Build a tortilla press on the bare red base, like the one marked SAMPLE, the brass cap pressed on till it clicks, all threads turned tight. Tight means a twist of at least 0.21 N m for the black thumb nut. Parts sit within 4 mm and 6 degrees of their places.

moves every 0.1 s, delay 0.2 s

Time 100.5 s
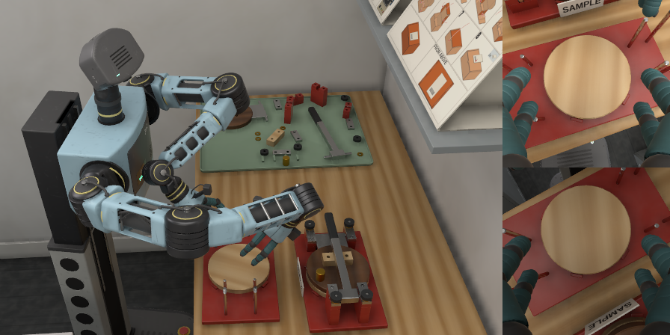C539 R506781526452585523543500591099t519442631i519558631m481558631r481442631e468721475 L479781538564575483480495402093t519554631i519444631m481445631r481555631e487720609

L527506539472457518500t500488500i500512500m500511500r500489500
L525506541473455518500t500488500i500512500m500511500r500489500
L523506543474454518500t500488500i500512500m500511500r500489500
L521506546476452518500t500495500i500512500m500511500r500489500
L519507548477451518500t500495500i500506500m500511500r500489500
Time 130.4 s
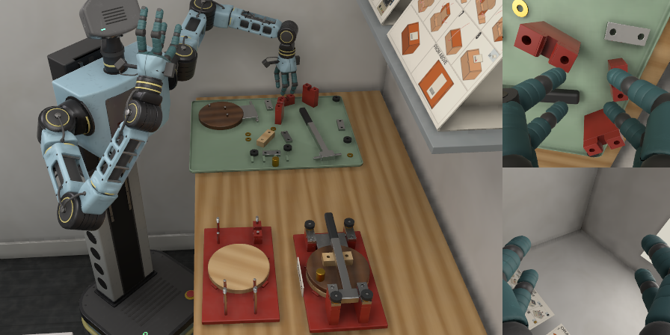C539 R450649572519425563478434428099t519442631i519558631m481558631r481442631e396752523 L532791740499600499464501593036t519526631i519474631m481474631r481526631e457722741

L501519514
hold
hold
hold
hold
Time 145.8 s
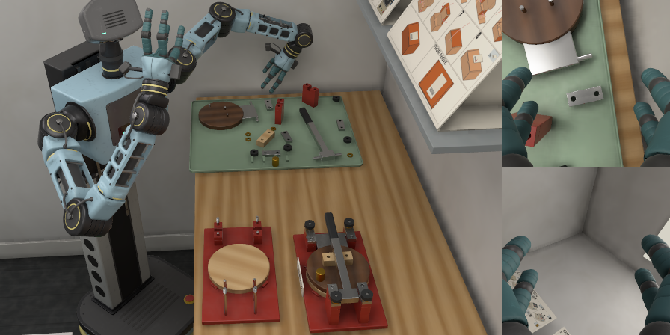C539 R455649564513425564484434426099t519442631i519558631m481558631r481442631e405753510 L512789743446584502503500600099t519558631i519443631m481443631r481557631e469722727

R501500501 B537453552
B535456550
B531461545
B525467537
B517476526
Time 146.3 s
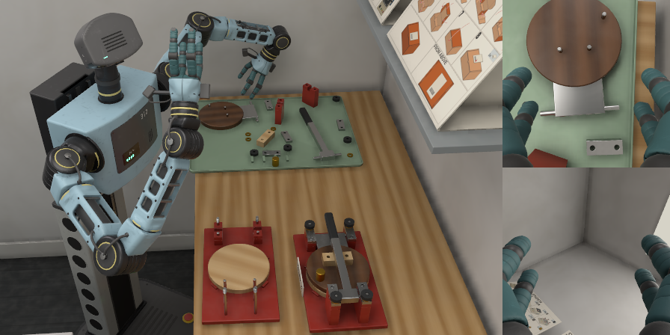C539 R470650545501424565498435424099t519442631i519558631m481558631r481442631e431752484 L492788731446584492484500599099t519558631i519443631m481443631r481557631e452722709

B509488514
hold
hold
hold
hold
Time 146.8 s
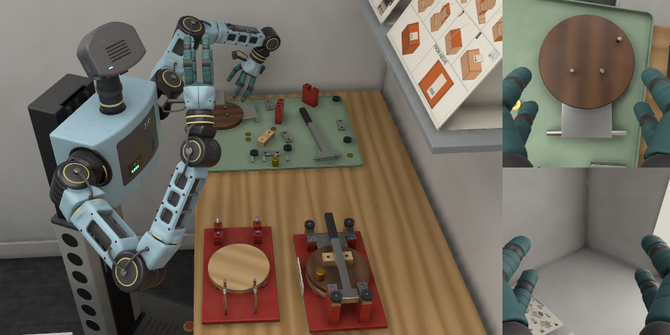C539 R474649542498425566502434425099t519442631i519558631m481558631r481442631e439752478 L486789729447584489479500598099t519558631i519443631m481443631r481557631e448722703

hold
hold
hold
hold
L499513500
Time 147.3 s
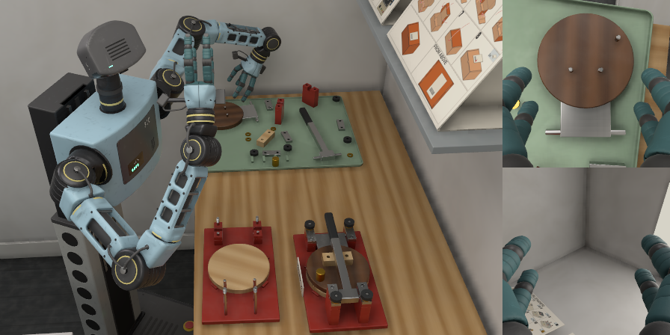C539 R474649541498425566502434425099t519442631i519558631m481558631r481442631e438752478 L486788728447584489479500598099t519558631i519443631m481443631r481557631e448722704

L500526499
L502538499
R499500498 L502543499
L501541500
L500536500
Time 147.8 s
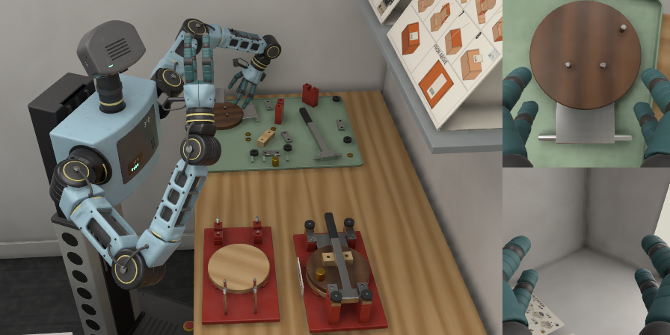C539 R474649541498425566502434425099t519442631i519558631m481558631r481442631e438752478 L487800728446584488479500598099t519558631i519443631m481443631r481557631e453726703

L499527500
L499518499
L499509499
L499504499
hold
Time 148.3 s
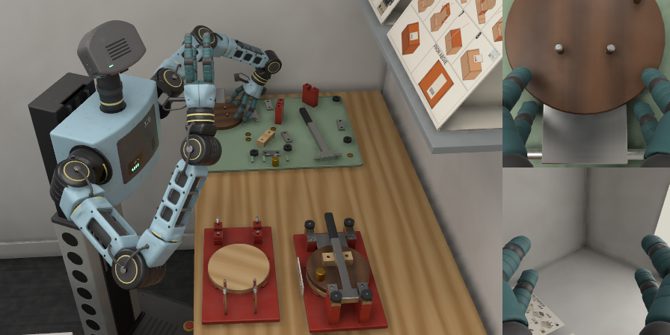C539 R474649541498425566502434425099t519442631i519558631m481558631r481442631e438752478 L487812729447584489479500598099t519558631i519443631m481443631r481557631e457730702

L499499500500499500500t500495500i500505500m500505500r500494500
Lt500489500i500511500m500511500r500488500
Lt500489500i500511500m500511500r500488500
Lt500489500i500511500m500511500r500488500
Lt500500499i500502500m500503501r500496501
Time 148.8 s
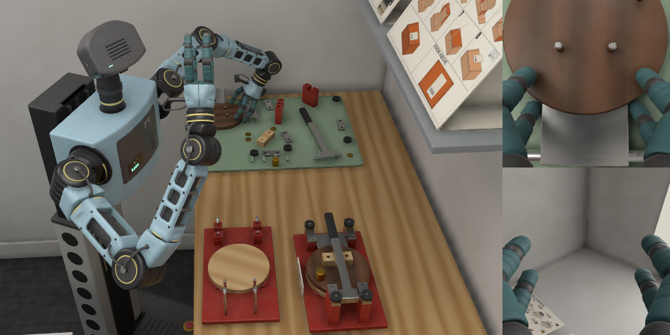C539 R474649541498425566502434425099t519442631i519558631m481558631r481442631e439752478 L487812729447584488479500598082t519548631i519451632m481449631r481550631e457731702

Lt500494500i500512500m500515501r500484501
Lt500486500i500525499m500530499r500470499
Lt500478498i500534495m500540495r500460494
L498500499t500485498i500525495m500539495r500462494
Lt500509500i500484500m500510499r500492499
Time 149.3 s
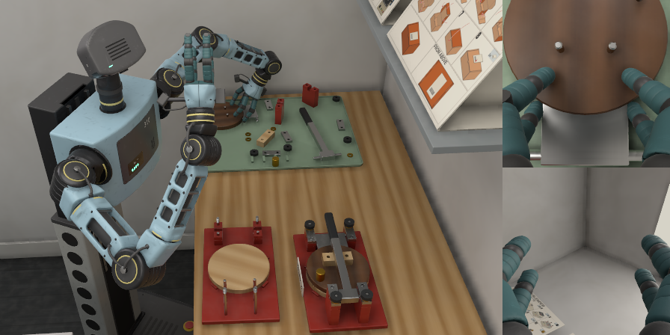C539 R474649541498425566502434425099t519442631i519558631m481558631r481442631e439752478 L487812729447584488478500598041t519532631i519475631m481450632r481547631e457730702

Lm500511499r500491499
Lm500513499r500489499
Lm500515499r500487500
Lm500517500r500486500
Lm500518500r500484500
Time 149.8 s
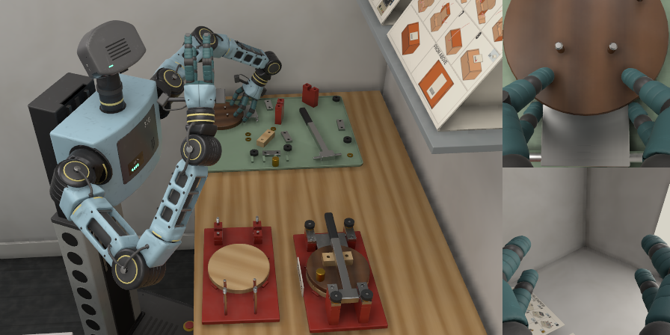C539 R474649541498425566502434425099t519442631i519558631m481558631r481442631e439752478 L487812729447584488478500598063t519540631i519461631m481450630r481549630e457730702

Lm500520500r500483500
Lm500521499r500481500
Lm500523499r500480500
Lm500524499r500478500
Lm500526499r500477500
Lm500527498r500475499
Lm500528498r500474499
L499499499m500530498r500472499
L498499498m500531497r500471498
Lm500532497r500469498
Lm500533497r500468497
Lm500535496r500466497
Lm500536496r500465496
Lm500537495r500463496
Lm500538495r500462495
Lm500539494r500461495e497504501
Lm500540494r500459494
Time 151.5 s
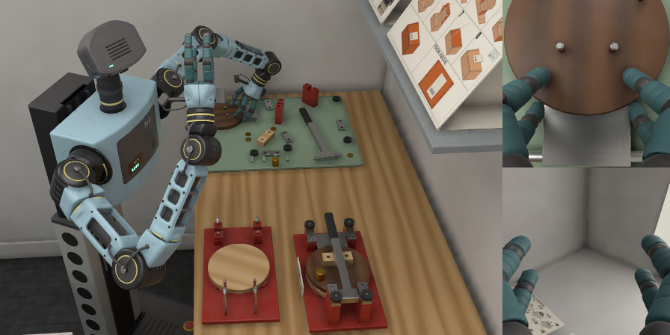C539 R474649541498425566502434425099t519442631i519558631m481558631r481442631e438752478 L487812728447584488478500598065t519541631i519460631m481452630r481549630e457730702

Re501500501 Lm500542493r500458493e495509502
Lm500543493r500457493
Re501500501 Lm500544492r500455492e495510501
Lm500545492r500454492
Lm500546491r500453491e494510502
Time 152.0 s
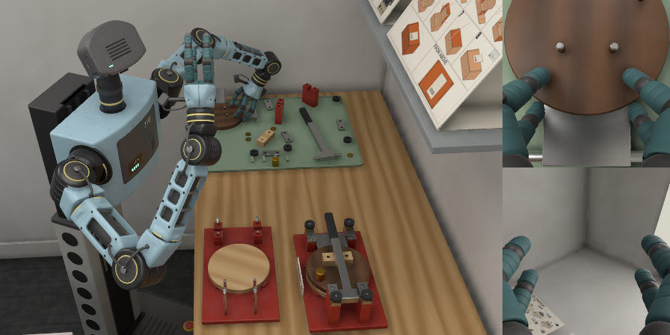C539 R474649541498425566502434425099t519442631i519558631m481558631r481442631e439753478 L487812728447584488478500598065t519541631i519460631m481452631r481549631e455733703

Re500500500 Lm500547490r500452490e495512501
Le494516501
Lr500452490e494518501
hold
hold
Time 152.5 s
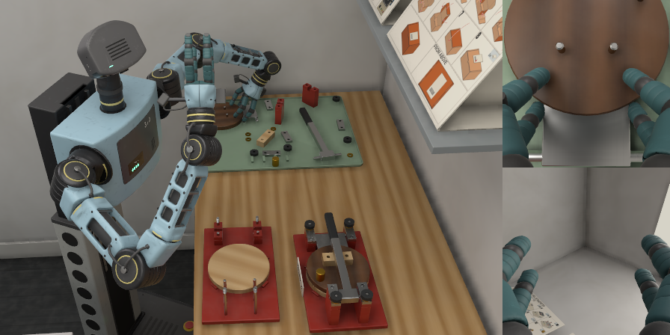C539 R474649541498425566502434425099t519442631i519558631m481558631r481442631e439753478 L487812728447584488478500598065t519541631i519460631m481452631r481548631e452738703

hold
hold
L499495499
L499489499
L499478499
L499467499500500499500e489493502
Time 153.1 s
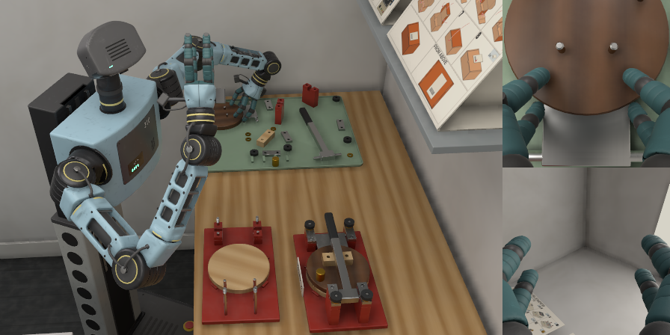C539 R474649541498425566502434425099t519442631i519558631m481558631r481442631e439753478 L487812728447584488478500598065t519541631i519460631m481452631r481548631e451739703

L498459498501500496500e485490505
L497454498501500493500e478488505
L496450499503500488500e468488505
Re501499501 L495447499504500482500e459485504
Re501501501 L493447499505500475500e447481501
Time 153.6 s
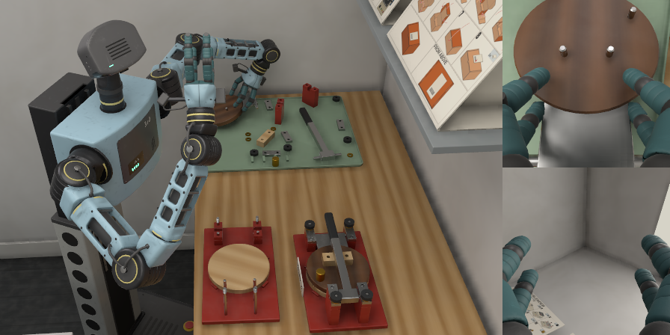C539 R474649541498425566502434425099t519442631i519558631m481558631r481442631e438752478 L487797728452587489479500598065t519541631i519460631m481452631r481548631e442736705

L492450499506500469500e440479496
L493459498507500467500e436484490
L495470496506499469500e443493487
L501477487504497479500
L508478477502495489500
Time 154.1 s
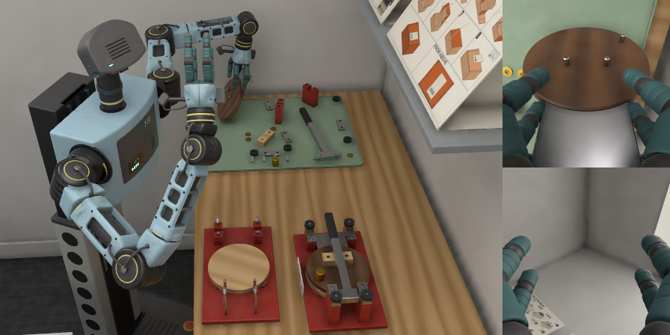C539 R474649541497425566502434425099t519442631i519558631m481558631r481442631e439753479 L486777728491600499479499598065t519541631i519459631m481452631r481548631e416729703

L514475465500492496500
L517472457499490499500
L518469452499490500500
L518468451499489500500e522489505
L518468451499489500500e524483504
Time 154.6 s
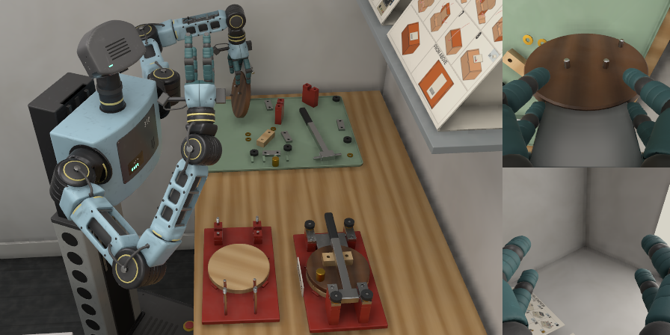C539 R474649542498425566502434425099t519442631i519558631m481558631r481442631e439753479 L491767716505600502469500595065t519541631i519459631m481452631r481548631e415727702

L518471450499489500500e524476502
L518476447499489500500e526476501
L517481445499488500500e527475499
L516487443498488500500e530484500
L515492442498488500500
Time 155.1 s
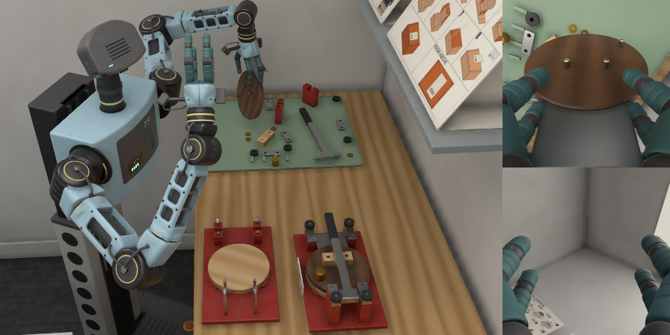C539 R474649541498425566502434425099t519442631i519558631m481558631r481442631e439753479 L500755694504600503453499588065t519541631i519459631m481452631r481548631e425718703

L514495441499489500500
L512497441499489500500
L510498440499489500500
L509498440499488500500
L508498440499488499500
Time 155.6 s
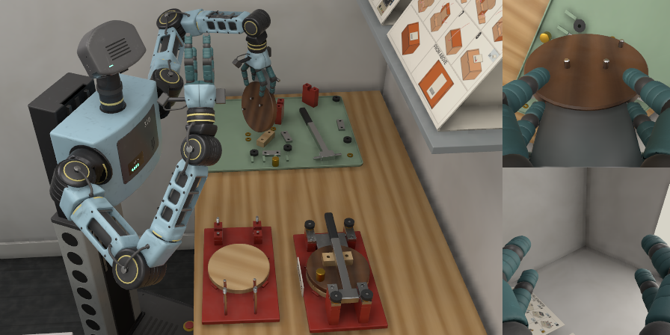C539 R474649541498425566502434425099t519442631i519558631m481558631r481442631e439753479 L507753669503600504438499579065t519541631i519459631m481452631r481548631e443717703

L506499442498489499500
L504499452498491500500e555535479
Re500499500 L502498463499493500500e541520481
Re500501500 L500497471500495500500e528506484
L499496475500496499500e521499486
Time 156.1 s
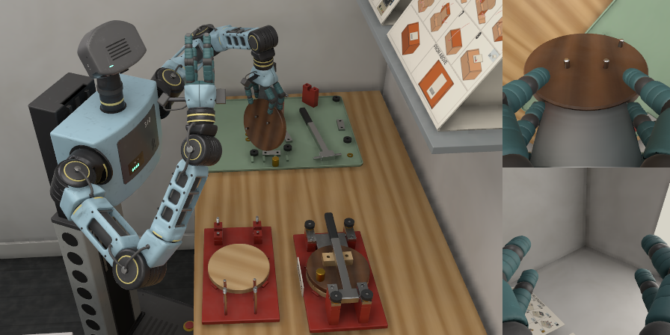C539 R475649541498425566502434425099t519442631i519558631m481558631r481442631e439752479 L511753645502600503426500567065t519541631i519459631m481452631r481548631e468730697

L500496474500496499500e522499485
L501496463499494499500e528498479
L501497451499491500500e537497469
L499497442500490500500e540495463
L498497439500489500500e537486459
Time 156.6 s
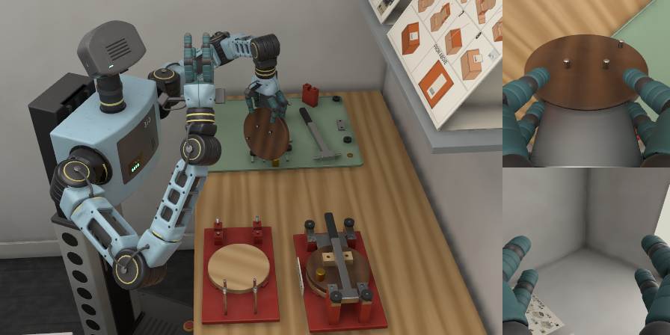C539 R474649542498425566502434425099t519442631i519558631m481558631r481442631e439753479 L512753631503600503421500561065t519541631i519459631m481452631r481548631e480730689

L496497439500489499500e531480460
L495497440499489499500e525472459
L494497441499489499500e522473456
L493497441499489500500e520477453
L492497441499489500500e517478450
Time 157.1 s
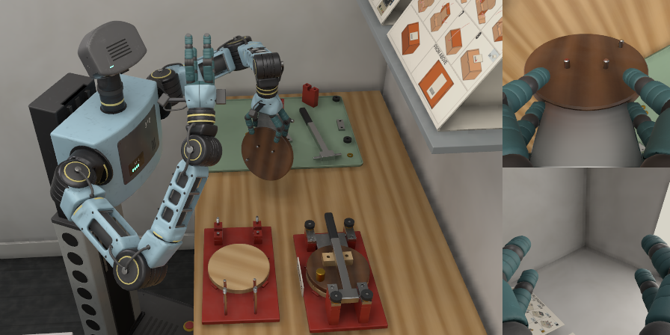C539 R474649541498424566502434425099t519442631i519558631m481558631r481442631e439753479 L512753605502600504411499547065t519541631i519459631m481452631r481548631e494721671

L491498440499489500500e513478449
L488498440499489499500
L486499441499489499500
L485502442499489499500
L484505443499489500500
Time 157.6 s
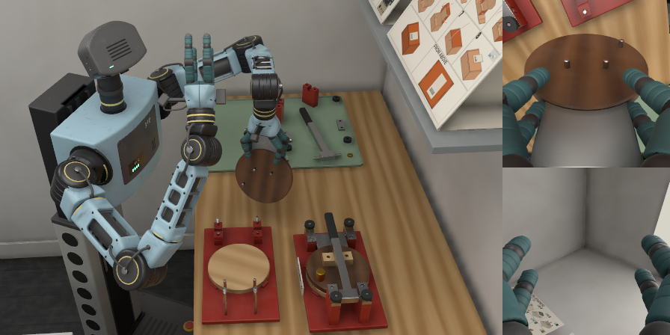C539 R474649541498424565502434424099t519442631i519558631m481558631r481442631e439753479 L509753579501600505405499530065t519541631i519459631m481452631r481548631e500713648

L482508444499489500500
L480511445499489500500
L479513446499489499500e492502448
L479514446499490499500e488502448
L478514447499490499500e484503448
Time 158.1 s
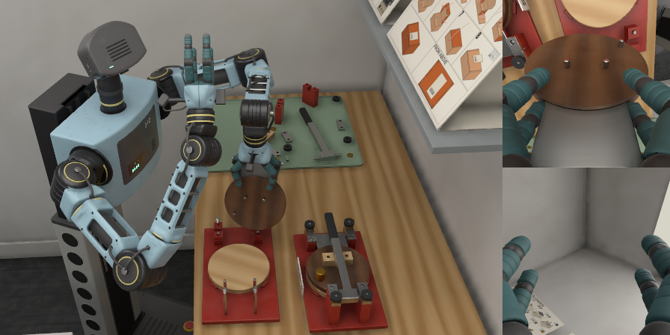C539 R474649541498424565502435424099t519442631i519558631m481558631r481442631e439753479 L502757553500600506401499513065t519541631i519459631m481452631r481548631e500712624

L479514448499490500500e481507450
L481513455498491500500e481507456
L485510464498492500500
L490505479
hold
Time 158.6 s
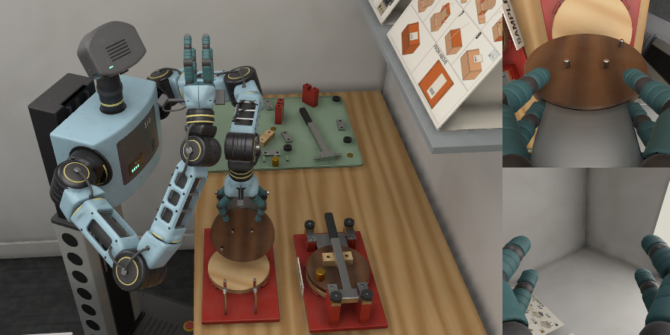C539 R474650540498424565502435424099t519442631i519558631m481558631r481442631e439753479 L494764531500600506400500498065t519541631i519459631m481452631r481548631e492714603

hold
hold
hold
hold
L500503504489500500500
